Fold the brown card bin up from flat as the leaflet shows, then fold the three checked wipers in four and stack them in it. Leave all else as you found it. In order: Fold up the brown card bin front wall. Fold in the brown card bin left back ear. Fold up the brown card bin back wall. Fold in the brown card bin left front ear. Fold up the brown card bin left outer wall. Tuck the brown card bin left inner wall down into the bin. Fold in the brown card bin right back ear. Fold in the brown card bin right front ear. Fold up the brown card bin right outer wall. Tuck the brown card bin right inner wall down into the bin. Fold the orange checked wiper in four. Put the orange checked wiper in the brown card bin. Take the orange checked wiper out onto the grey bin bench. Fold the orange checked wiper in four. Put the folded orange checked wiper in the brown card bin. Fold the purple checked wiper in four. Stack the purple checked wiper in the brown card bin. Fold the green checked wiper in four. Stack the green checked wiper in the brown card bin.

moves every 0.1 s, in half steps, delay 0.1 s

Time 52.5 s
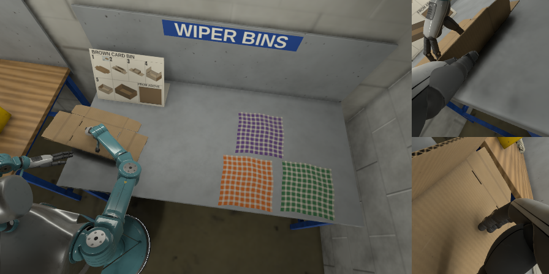C563 R361785392507597525407497537095t517491622i521596626m504606625e428731321 L318781342512598487430499428029t555396574i527357596m504347602e246747281

Ri502495501
Ri502496501
hold
Ri502494501
Ri502495501
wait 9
Ri502496501
hold
hold
L486488501501498501500
Ri502497500 L470474500501496501500
L456464501503494503500e483478477
L451458507504490504500
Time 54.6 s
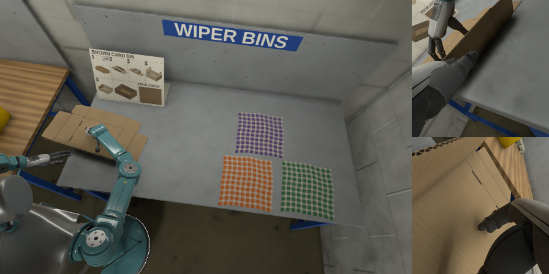C563 R361785392507597525407497537095t517491622i521596626m504606625e428731321 L314778342511599488432499427029t555396574i527357596m504347602e243744278

Ri502497501 L454460518506488503500
L461466532504488501500
Ri502496501 L470474557504488501500
Ri502495501 L483478576506488503500
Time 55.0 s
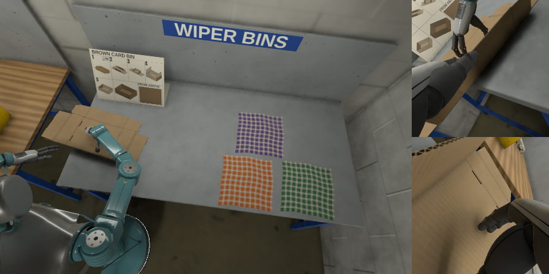C563 R361785392507597525407497537095t517492622i521597626m504606625e428731321 L304769347511599493438501421029t555396574i527357596m504347602e241741279

L497484581507488501500
L508488577507488501500
L515492573507488501500
L518492573507488501500
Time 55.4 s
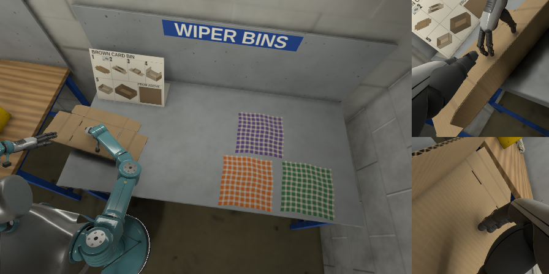C563 R361785392507597525407497537095t517491622i521596626m504606625e428731321 L304766364510599498445504416029t555396574i527357596m504347602e242738293

Ri502495501 L518494573507488501500
L519494574508490500500
L522496574508490500500
L522496574508488500500
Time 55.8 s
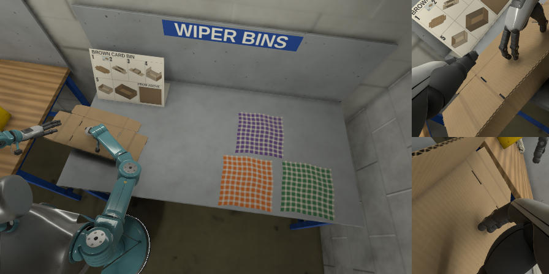C563 R361785392507597525407497537095t517491622i521596626m504606625e428731321 L308765380510599504453508412029t555396574i527357596m504347602e249742306

L519498574507488501500
L519498574507490501500
L521500573507490501500
L521502573507490501500
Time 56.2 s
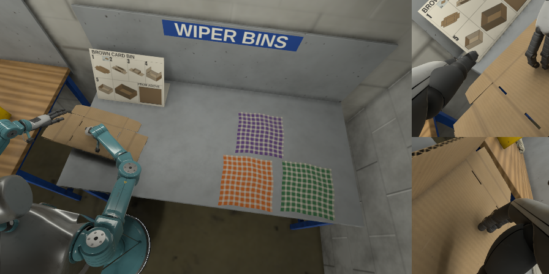C563 R361785392507597525407497537095t517491622i521596626m504606625e428731321 L313764397508599510460512409029t555396574i527357596m504347602e259745317

L519504574506490500500
L518506573507490498500
L519510571507490501500
L519514571507490501500
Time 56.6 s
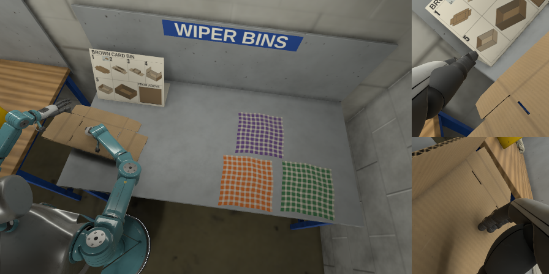C563 R361785392507597525407497537095t517491622i521596626m504606625e428731321 L317765412508599514467516407029t555396574i527357596m504347602e270745327

L518516573507490501500
L518518570507490501500
L516514557506492500500
L511512542503494500500
